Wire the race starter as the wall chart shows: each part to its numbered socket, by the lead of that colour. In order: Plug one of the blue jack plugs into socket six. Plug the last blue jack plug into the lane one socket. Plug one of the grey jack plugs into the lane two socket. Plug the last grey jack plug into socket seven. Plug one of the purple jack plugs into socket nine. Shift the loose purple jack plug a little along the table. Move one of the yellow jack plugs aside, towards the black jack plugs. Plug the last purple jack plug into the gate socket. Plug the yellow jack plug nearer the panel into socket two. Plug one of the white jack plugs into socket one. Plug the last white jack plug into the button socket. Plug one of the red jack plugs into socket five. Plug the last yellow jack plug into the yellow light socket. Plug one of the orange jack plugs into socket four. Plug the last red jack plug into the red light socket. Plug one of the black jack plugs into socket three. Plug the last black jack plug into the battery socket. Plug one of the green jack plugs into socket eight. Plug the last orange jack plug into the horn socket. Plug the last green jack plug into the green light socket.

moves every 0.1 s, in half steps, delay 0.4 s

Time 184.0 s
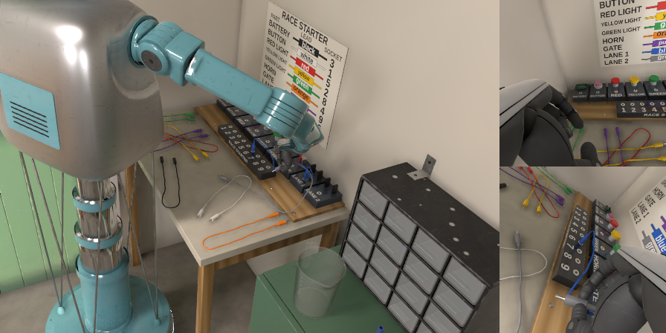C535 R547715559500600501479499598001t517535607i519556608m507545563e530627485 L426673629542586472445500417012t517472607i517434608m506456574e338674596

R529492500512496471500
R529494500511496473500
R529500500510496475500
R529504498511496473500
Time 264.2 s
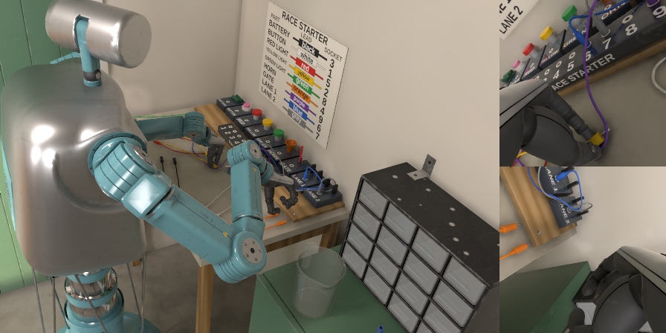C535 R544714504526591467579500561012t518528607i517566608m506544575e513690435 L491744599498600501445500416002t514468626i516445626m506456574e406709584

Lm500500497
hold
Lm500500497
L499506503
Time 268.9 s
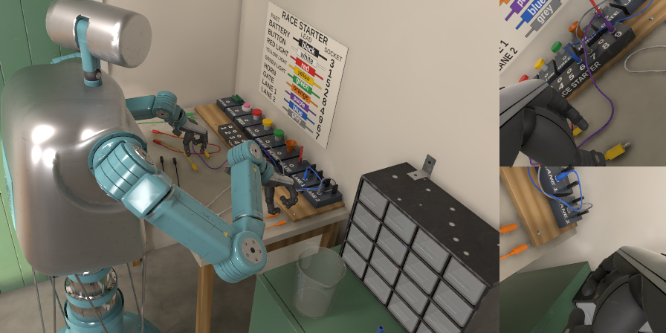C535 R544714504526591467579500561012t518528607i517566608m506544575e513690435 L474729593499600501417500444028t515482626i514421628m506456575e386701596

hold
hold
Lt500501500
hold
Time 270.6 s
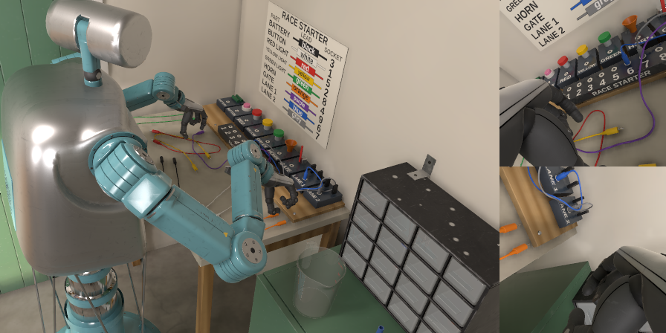C535 R544714504526591467579500561012t518528607i517566608m506544575e513690435 L472715604510599493444500417039t516491618i516419616m506456575e388700598

L487524556503436479500t500502500i500501500e509520470
L488530555506436480500t500503499i501503499m500500498e515520471
L490536554509434480500t500501500i500503500m500501500e523520469
L493546555510434479500t500497500
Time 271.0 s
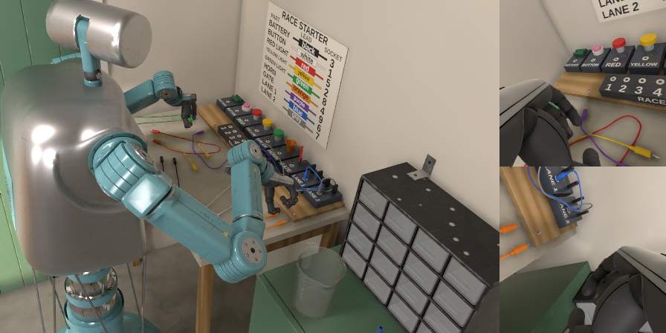C535 R544714504526591467579500561012t518528607i517566608m506544575e513690435 L469715616528596496490499400019t517477607i517430608m506456575e389705592

L496556555512438482500t501496501i500501501m500500501
L499570553510448486500t501497500
L504576547511460491500t500499499i500502499m500499499
L506564532508478495500t500499500i500500499m500499500
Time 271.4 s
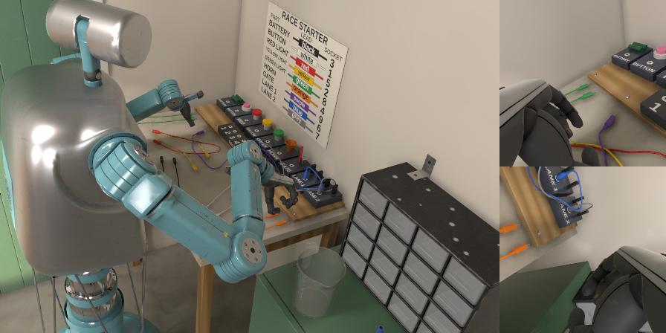C535 R544714504526591467579500561012t518528607i517566608m506544575e513690435 L467721629540590516539499408018t517478606i518433607m506456573e392709585

L507544515t500499500i500501500m499500500e507500500
L503522505500500500500t500497499i500503499m500500498
Lt500499500i500499501m500501500
Lm500500501
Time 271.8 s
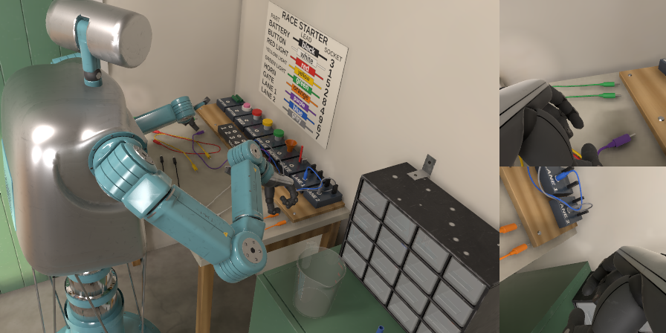C535 R544714504526591467579500561012t518528607i517566608m506544575e513690435 L466735642538584538571499430013t517474606i517434608m506456574e400713578

hold
L501500502
L507502507
L514504515498500501500
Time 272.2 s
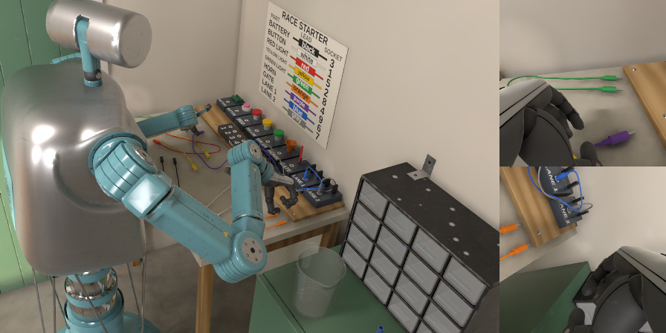C535 R544714504526591467579500561012t518528607i517566608m506544575e513690435 L467741644538583541573500432011t517472606i518435608m506457573e401713578

L521508522497498502500
L526514526498498504500
L525520527498500504500
L521524522
L513522513
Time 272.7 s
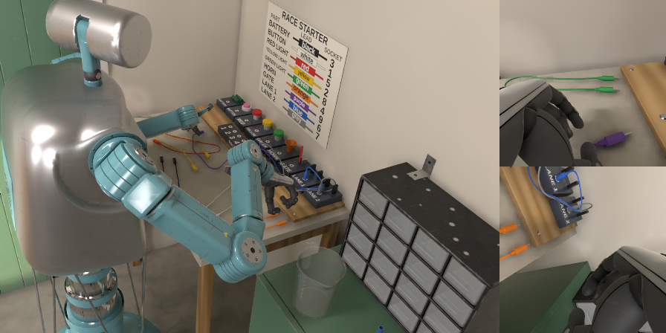C535 R544714504526591467579500561012t518528607i517566608m506544575e513690435 L468741645538584540573500432012t517472606i518434608m506456574e403712579

L506516506
L501514502
L500510500
L499506498
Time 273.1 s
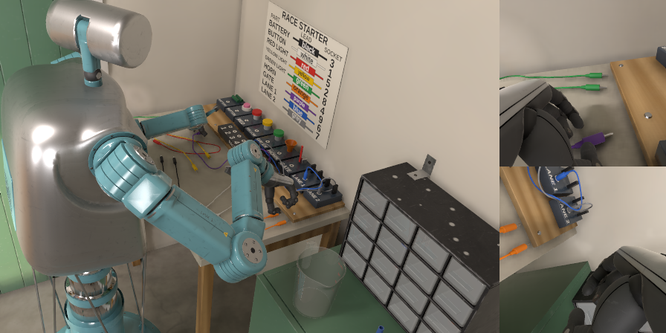C535 R544714504526591467579500561012t518528607i517566608m506544575e513690435 L473746651535585539574500433012t517472606i518434608m506456574e410710582

hold
Lt500497500i500503500
Lt500495500i500505500
L500504500i500505500
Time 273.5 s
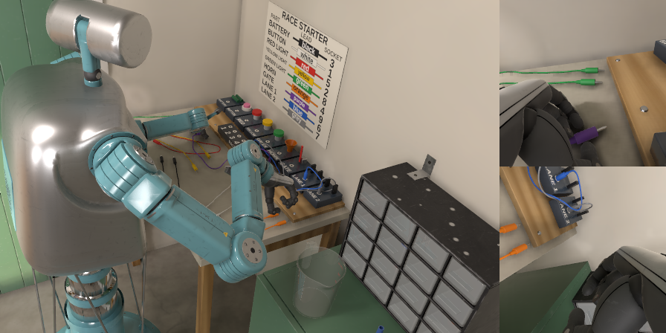C535 R544714504526591467579500561012t518528607i517566608m506544575e513690435 L474748651536585539574500433012t517472606i518434608m506456574e411709581

Li501505500
Li501505500
Lt500499500i501505500
Lt499498500i500505500
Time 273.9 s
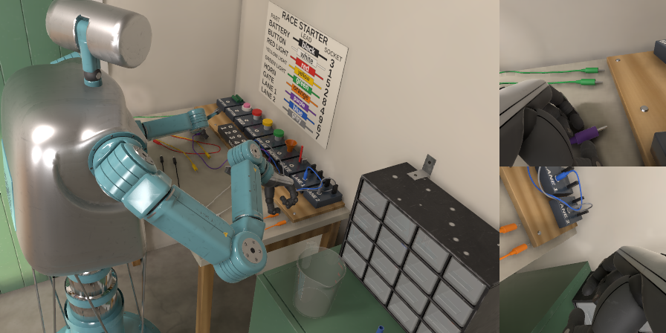C535 R544714504526591467579500561012t518528607i517566608m506544575e513690435 L474748651536585539574500432009t518470606i518436608m506456574e411710581

Lt500497500i499500500
Lt500498499i500502498m500500499
Lt500495497i501506496m500500497
Lt501493496i502509495
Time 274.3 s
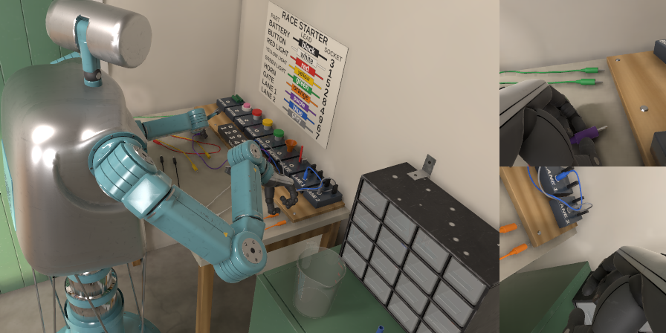C535 R544714504526591467579500561012t518528607i517566608m506544575e513690435 L474749651536585539574500432003t518467606i519442608m506456574e411710581

Lm500500497
Lt501492496i502508496m500500497
Lm500500497
Lm500500497
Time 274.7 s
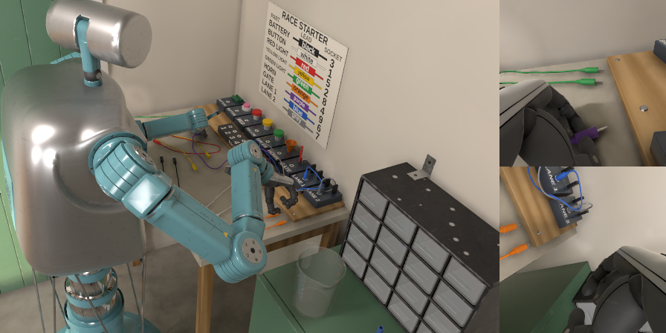C535 R544714504526591467579500561012t518528607i517566608m506544575e513690435 L474749651536585539574500432001t518466606i519443607m506456573e411710581

Lm500500497
hold
Lm500500497
hold
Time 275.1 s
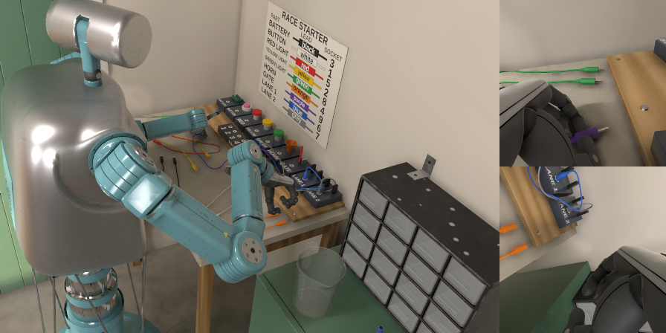C535 R544714504526591467579500561012t518528607i517566608m506544575e513690435 L474749651536585539574500433000t519465605i520444607m506456569e411710581

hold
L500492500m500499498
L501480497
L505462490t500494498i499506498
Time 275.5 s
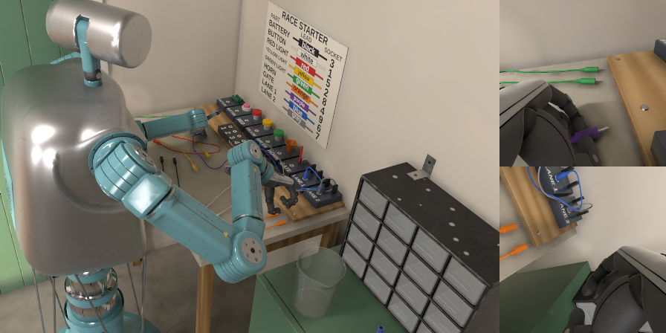C535 R544714504526591467579500561012t518528607i517566608m506544575e513690435 L474749651536585539574500433000t519465605i520444607m506456566e411710581

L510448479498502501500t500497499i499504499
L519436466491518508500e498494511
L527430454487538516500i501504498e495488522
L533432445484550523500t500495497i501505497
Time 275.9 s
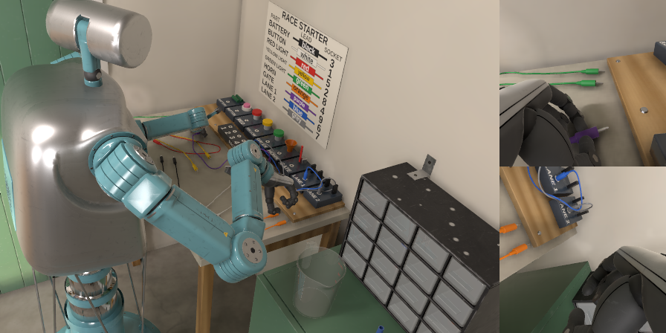C535 R544714504526591467579500561012t518528607i517566608m506544575e513690435 L474747651536585539574500433001t518465606i520444607m506455563e411710581

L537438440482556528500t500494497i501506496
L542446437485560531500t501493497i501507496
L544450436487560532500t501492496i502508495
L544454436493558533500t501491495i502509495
